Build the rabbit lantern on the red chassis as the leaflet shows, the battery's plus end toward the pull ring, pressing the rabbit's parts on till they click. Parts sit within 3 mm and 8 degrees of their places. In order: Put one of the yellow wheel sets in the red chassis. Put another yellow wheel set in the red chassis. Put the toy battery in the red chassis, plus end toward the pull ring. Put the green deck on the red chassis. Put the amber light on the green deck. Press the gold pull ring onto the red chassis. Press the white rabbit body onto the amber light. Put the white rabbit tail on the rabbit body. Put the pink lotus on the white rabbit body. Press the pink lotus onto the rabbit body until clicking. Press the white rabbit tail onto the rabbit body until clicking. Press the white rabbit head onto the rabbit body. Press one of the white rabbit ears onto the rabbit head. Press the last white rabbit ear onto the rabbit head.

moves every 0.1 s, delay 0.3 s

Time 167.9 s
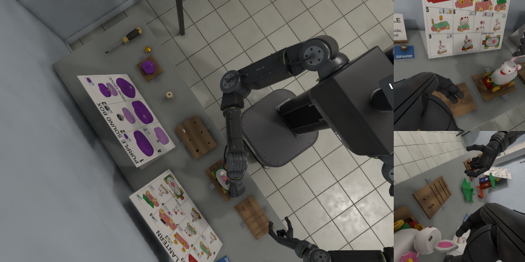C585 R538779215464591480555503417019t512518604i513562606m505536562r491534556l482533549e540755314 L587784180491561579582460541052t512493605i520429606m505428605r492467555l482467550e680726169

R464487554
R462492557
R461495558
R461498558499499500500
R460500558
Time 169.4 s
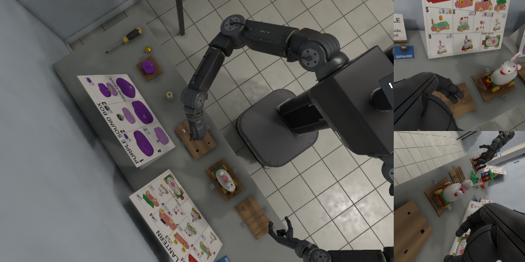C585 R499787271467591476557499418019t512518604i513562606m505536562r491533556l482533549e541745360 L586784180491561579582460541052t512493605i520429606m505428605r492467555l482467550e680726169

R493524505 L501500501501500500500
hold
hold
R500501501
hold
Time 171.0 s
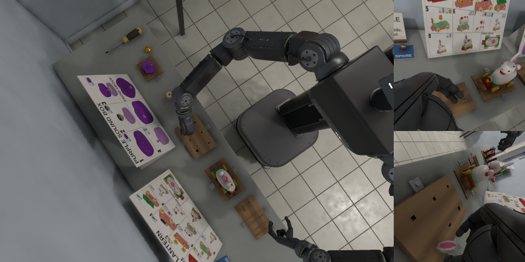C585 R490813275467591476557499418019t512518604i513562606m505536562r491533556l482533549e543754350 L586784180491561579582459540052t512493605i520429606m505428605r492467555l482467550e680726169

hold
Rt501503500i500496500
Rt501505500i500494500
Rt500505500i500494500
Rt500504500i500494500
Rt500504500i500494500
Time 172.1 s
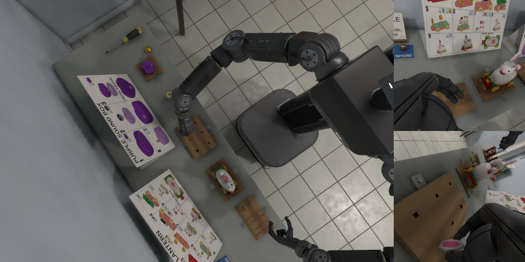C585 R490813275466591476556499417007t513525605i513552606m505536563r491533556l482533549e543754350 L586784180491561579582459540052t512493605i520429606m505428605r492467555l482467550e680726169

hold
Rt501512497i502489497m500500497
Rm500500497r500500498l501500498
Rr500500498
hold
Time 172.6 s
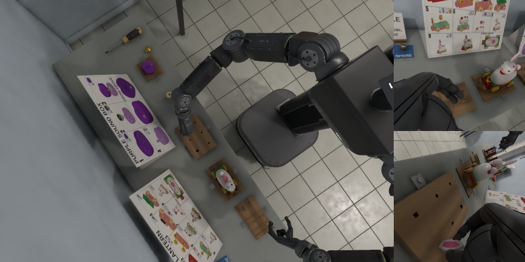C585 R490813275466591476556499417006t513525604i514550605m505536560r491533553l482533548e543754350 L586784180491561579582459540052t512493605i520429606m505428605r492467555l482467550e680726169

Ri501488496m500500497r500500498l500500498
hold
R501494501
R501484500m500500498r500501498l500501498
R503473498
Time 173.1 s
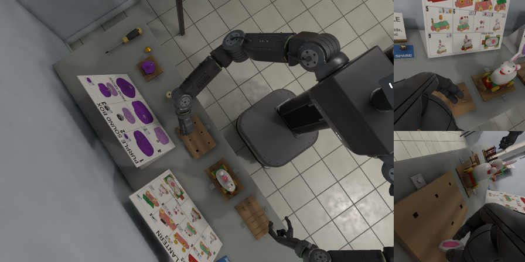C585 R490813275466591476556499417005t513526604i513551606m505537556r492533550l482533545e543754350 L587784180491561579582459540052t512493605i520429606m505428605r492467555l482467550e680726169

R506465494
R512458487m500501499r500501499l500501499
R520453478
R526449470
R531448465e489488496
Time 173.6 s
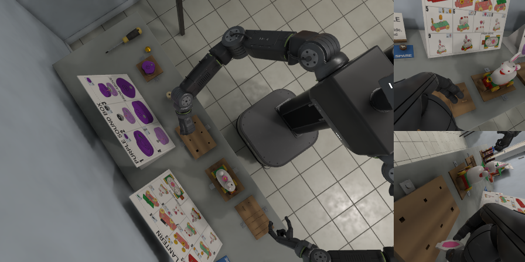C585 R491803273466591476556499417006t513526604i513550606m505537554r492534548l482534543e542751353 L586784180491561579582459540052t512493605i520429606m505428605r492467555l482467550e680726169

R535451461500499499500r500501499
R539456458
R542466454
R545476450500499500500
R547486447
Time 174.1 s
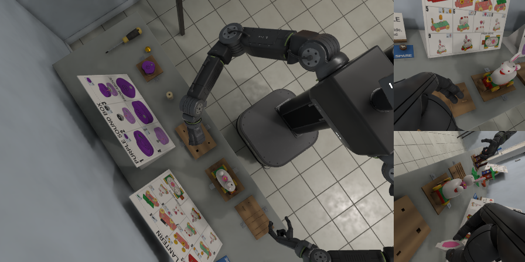C585 R503783259466591477557500418006t513526604i513550606m505538553r492535547l482535543e538747351 L586784180491561579582459540052t512493605i520429606m505428605r492467555l482467550e680726169

R548492446
R548496446499499499500
R548498446499498499500
R548499447
R547499448
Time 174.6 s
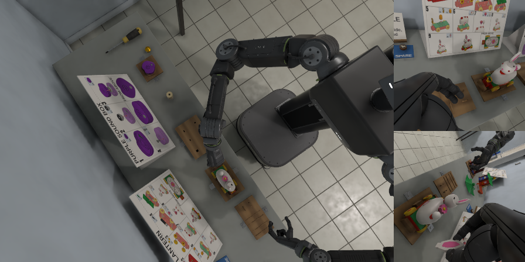C585 R522777237467591477557500418006t513526604i513550606m505538553r492536547l482535542e536751336 L587784180491561579582459540052t512493605i520429606m505428605r492467555l482467550e680726169

R540503456
R529510469
R517513484
R508510494
hold
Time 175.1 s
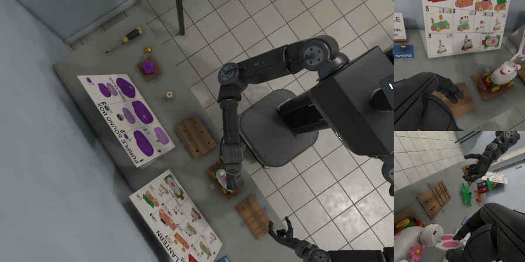C585 R539778217468592476559500419006t513526604i513550606m505538553r492536547l482535542e540756317 L587784180491561579582459540052t512493605i520429606m505428605r492467555l482467550e680726169

hold
R500500501
hold
R500500501500499500500 L500499501
R500500502501499500500
R500501502502498500500
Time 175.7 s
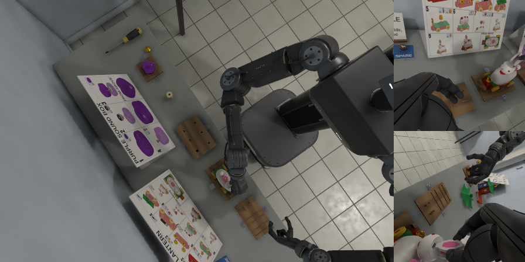C585 R541781215468592476559499419006t513526604i513550606m505538553r492536547l482535542e541757316 L587784180491561579582459540052t512493605i520429606m505428605r492467555l482467550e680726169

R500503502
R501505501
R501507501
R501508502
hold
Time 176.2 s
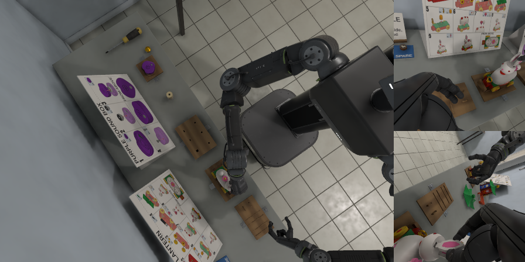C585 R541782216468592477560501420006t513526604i513550606m505538553r492536547l482535542e541757315 L586784180491561579582459540052t512493605i520429606m505428605r492467555l482467550e680726169

R500503502
hold
hold
R500503501500502500500t503519493i504480491r500500501l500500501
R500506501500504500500t504529487i506470484m500500501
R500509501500505500500t505533483i507467480
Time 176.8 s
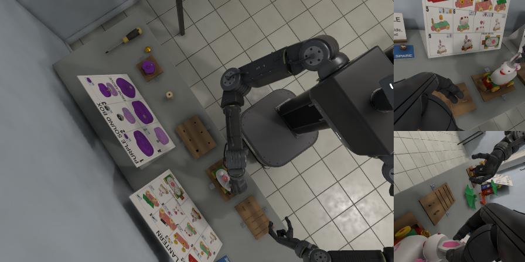C585 R541784216468592477560501420006t513526604i513551606m505538553r492536547l482535542e541757315 L587784180491561579582459540052t512493605i520429606m505428605r492467555l482467550e680726169

R500510501500505500500t505534483m500500499r500501499
R500510501m500500499
Ri507467480l500500499
hold
R499508501501501500500
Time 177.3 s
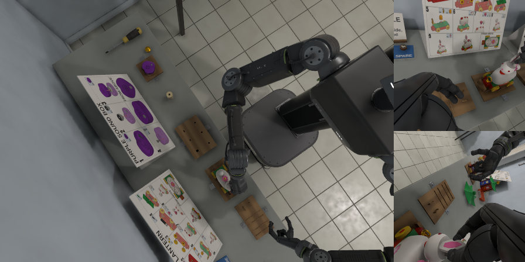C585 R541785216467592478556500417005t511527604i513550606m505538553r492536547l482535543e543758316 L587783180491561579582459540052t512493605i520429606m505428605r492467555l482467550e680726169

hold
hold
hold
R499504502501498499500t506528488i506472485
R499500502501496499500t505523490i505475488
R498497502501494499500t505520493i504478491
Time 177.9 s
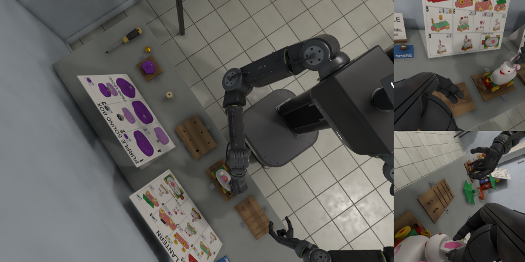C585 R541785216466592479555500416005t510527604i513550605m505538553r492536547l481535542e543759315 L587784180491561579582459540052t512493605i520429606m505428605r492467555l482467550e680726169

R499495502500494500500t504518494i503481492
R499495502t503517495i503482493
Rt501515495i500483493
Rt500515495
Rt501514495i501485494
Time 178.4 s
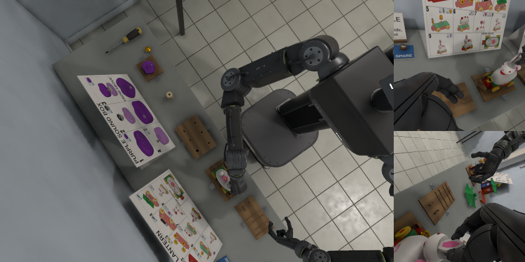C585 R541784216468592477560500420005t513526604i520550606m505538553r492536547l481535542e541757315 L586784179491561579582459540052t512493605i520429606m505428605r492467555l482467550e680726169

Rt501514496
Ri502486495
R501499501500501500500t501513496
R501499501500505500500i502487495
R502499500500509500500
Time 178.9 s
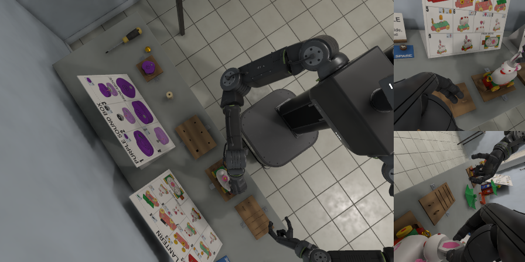C585 R541784216468592477560501420006t512525605i513549606m505538553r492536547l481535542e541757316 L586784180491561579582459540052t512493605i520429606m505428605r492467555l482467550e680726169

R502499500500514500500
R502500500500516500500
R502500500500515500500
R502500500500512500500
R501499501
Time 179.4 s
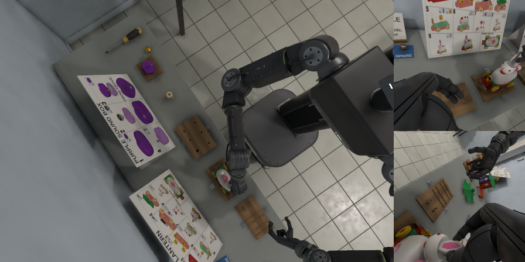C585 R541784215466592481549501413006t511525604i513549605m505538553r492536547l481535542e543759315 L586784180491561579582459540052t512493605i520429606m505428605r492467555l482467550e680726169

R500499502500502500500
R500499502500497500500
R500499502500493500500
R500499502500491500500
R500499502500491500500
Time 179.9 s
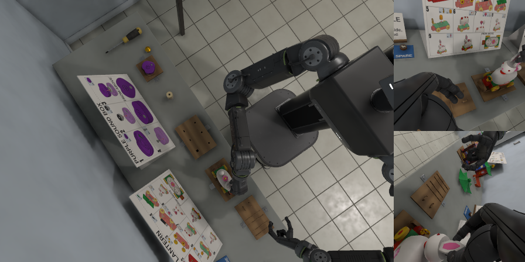C585 R541784215465592485542501409006t510525604i513549605m505538553r492536547l481535542e544760314 L586784180491561579582459540052t512493605i520429606m505428605r492467555l482467550e680726169

hold
hold
hold
R500499501499499500500t500514496i502488496
hold
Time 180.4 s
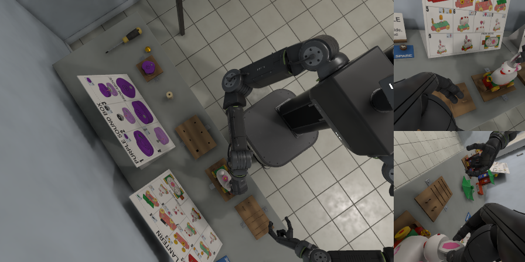C585 R541784215466592481550501414006t511524604i513549605m505538553r492536547l481535542e543759315 L586784180491561579582459540052t512493605i520429606m505428605r492467555l482467550e680726169

hold
hold
R501499502t501508498i501493498
Rt500501500i500499500
Rt500499500i500501500
Rt500498500i500501500
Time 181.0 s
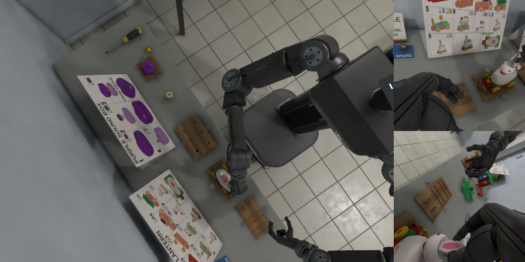C585 R541784215466592480551500414006t510525604i513550606m505538553r492536547l481535542e543759315 L586784180491561579582459540052t512493605i520429606m505428605r492467555l482467550e680726169

Rt500498500i500502500
Rt500497500
Rt501496500i499506499m500500502r500500501l500500501
Rt502498500m500499506r500498505l501498504
Rt502500500i500504499m500500505r500499503l501499503
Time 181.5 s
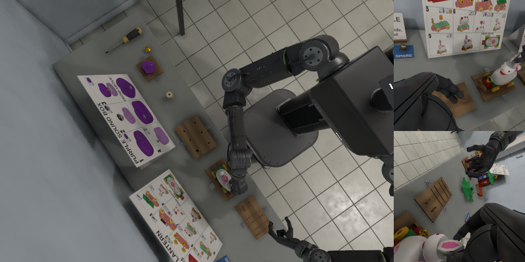C585 R541784215466592480551500414010t510522605i513553606m505538553r492536547l481535542e543759315 L587784180491561579582459540052t512493605i520429606m505428605r492467555l482467550e680726169

Rm500500502r500498505l501499505
Rt501501500m500499503r500500503
Rm500499504l500499503
Rm500499503r500500502
Rm500500502l500500501
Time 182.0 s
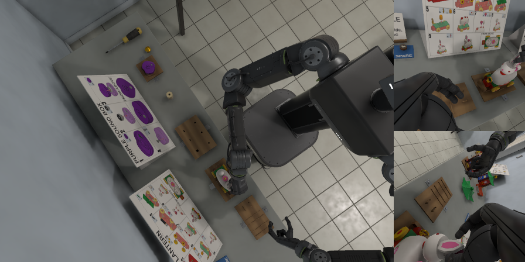C585 R541784215466592480551500414014t512521605i513558605m505537558r492534552l482533548e543759315 L586784180491561579582459540052t512493605i520429606m505428605r492467555l482467550e680726169

R500497501l500500501
R500491501m500501501r500500501
R500485501
R501481501r500499501
R501480501
R500480502
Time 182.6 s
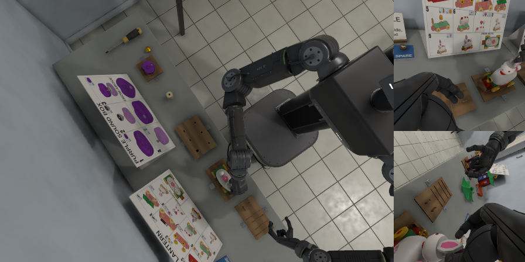C585 R541783215466592480551500414014t512521605i513558605m506536562r492534555l482533550e542758315 L586784180491561579582459540052t512493605i520429606m505428605r492467555l482467550e680726169

R500483502
hold
hold
hold
hold
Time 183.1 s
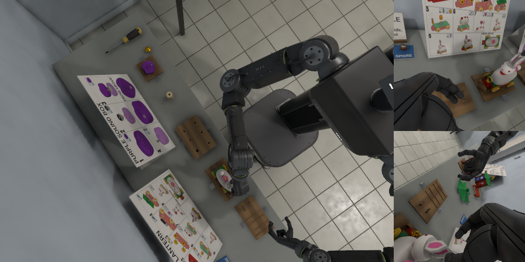C585 R541776215466592480551500414014t512521605i513558605m506537562r492533555l482533550e540756314 L586784180491561579582459540052t512493605i520429606m505428605r492467555l482467550e680726169

hold
R498499506500503497500t501494500i500506500
R495499513499506494500t501489500i500511500
R491499522499510490500t500484500i499516500
R488500529498513486500t500487500i500513500
R487500533498514484500
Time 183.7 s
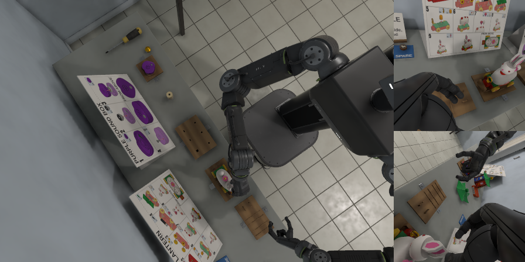C585 R541775216468593481550499413018t513518605i513561605m505537562r492533555l482533550e540756315 L587784180491561579582459540052t512493605i520429606m505428605r492467555l482467550e680726169

R485500535497516483500
R485500536497516482500
R485501536497516482500
R485501536497516482500
R486501535497516482500
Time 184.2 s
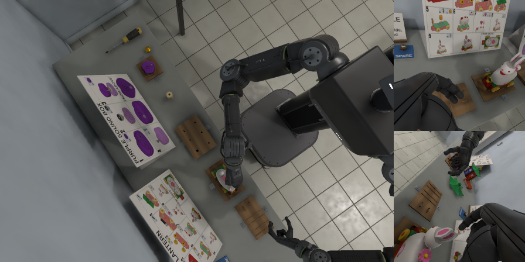C585 R536775228483597482532488406040t513503605i513576605m505537562r492533555l482533550e541758328 L586784180491561579582459540052t512493605i520429606m505428605r492467555l482467550e680726169

R486501535497516482500
R486501534497516482500
R486501534498516482500
R486501534498516482500
R487501534498517482500e513499529
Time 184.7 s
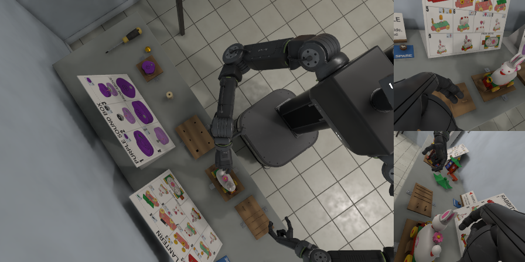C585 R531775241504598480505479402041t513503605i513576605m505537562r492533555l482533550e545759343 L586784180491561579582459540052t512493605i520429606m505428605r492467555l482467550e680726169

R487501533497517482500
R487501534497516482500
R487501534497516482500
R486502535497516482500
R486502535498516482500
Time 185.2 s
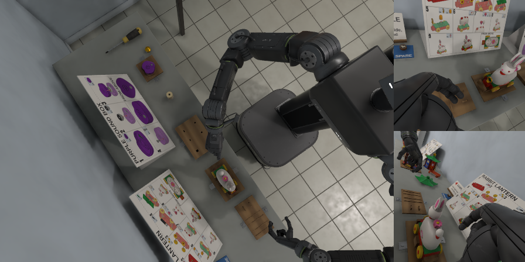C585 R526776255524593473477478405041t513503605i513576605m505537562r492533555l482533550e550758356 L586784180491561579582459540052t512493605i520429606m505428605r492467555l482467550e680726169

R486502536498516482500
R487502536498516482500
R487502536497517482500
R487502537497516482500
R487502536497516482500
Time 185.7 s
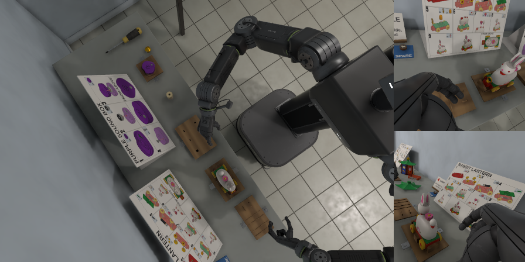C585 R521776268539584462451484414041t513503605i513576605m505537562r492533555l482533550e556755367 L586784180491561579582459540052t512493605i520429606m505428605r492467555l482467550e680726169

R488502534498515483500
R490502528498512486500
R493501521499509490500
R496500513499505494500
hold
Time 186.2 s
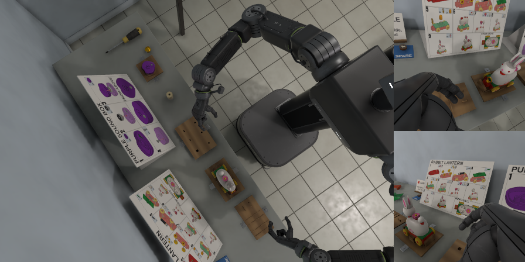C585 R515777282549571449431496428041t513503605i513576605m505537562r492533555l482533550e562752376 L586784180491561579582459540052t512493605i520429606m505428605r492467555l482467550e680726169

R500500502500501499500
hold
hold
hold
hold
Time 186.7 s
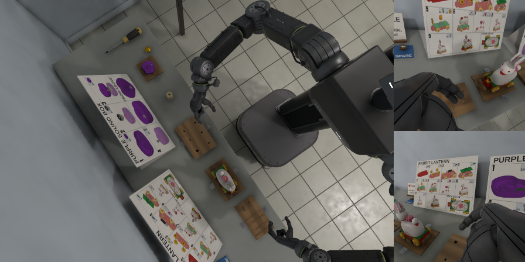C585 R514777286550567445426500432041t513503605i513576605m505537562r492533555l482533550e563751377 L586784180491561579582459540052t512493605i520429606m505428605r492467555l482467550e680726169

hold
R501500500
hold
hold
hold
